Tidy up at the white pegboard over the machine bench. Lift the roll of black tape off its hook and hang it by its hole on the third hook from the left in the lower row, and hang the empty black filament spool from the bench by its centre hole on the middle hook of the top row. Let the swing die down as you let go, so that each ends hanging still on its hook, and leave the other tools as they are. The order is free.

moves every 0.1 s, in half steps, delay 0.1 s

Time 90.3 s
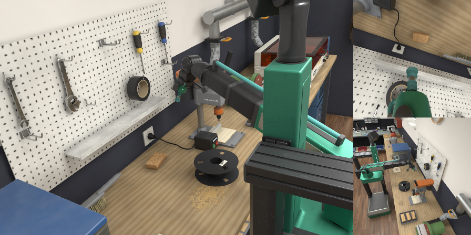C526 R489644571461589524491522403040e523608540

R555594465482530498500
R553596466479532492500
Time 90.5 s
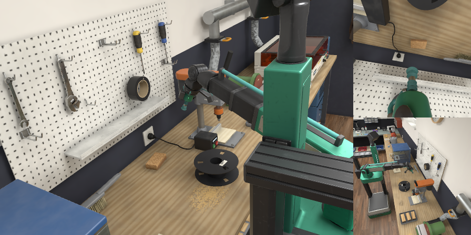C526 R495654568464590522480516403040e527615537

R550596469478530490500
R542594473478528485500
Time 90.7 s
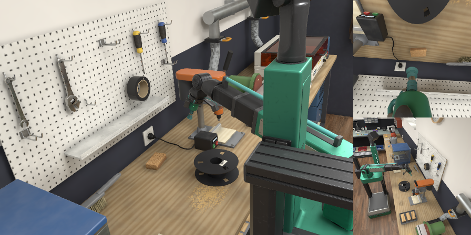C526 R500664565469593519470510405040e530623535

R536594477477528481500
R528586481479526477500
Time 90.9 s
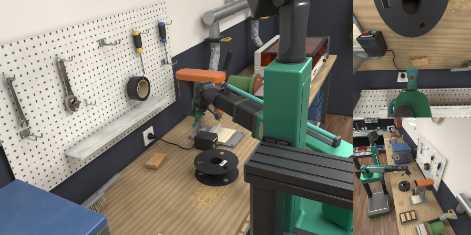C526 R505676562479597513459503409040e530630535

R525584484479524475500
R522574487481522476500
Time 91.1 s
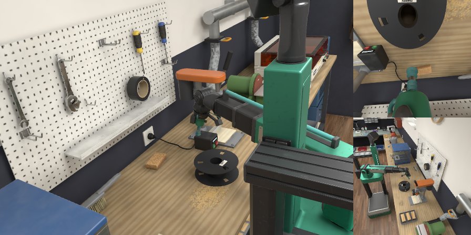C526 R508684560488599508452501412040e528636536

R517566489483520477500
R511546493487514483500
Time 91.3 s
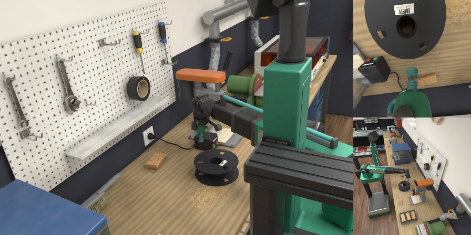C526 R509691559496600503446500416040e526642537

R506528496491508488500
hold
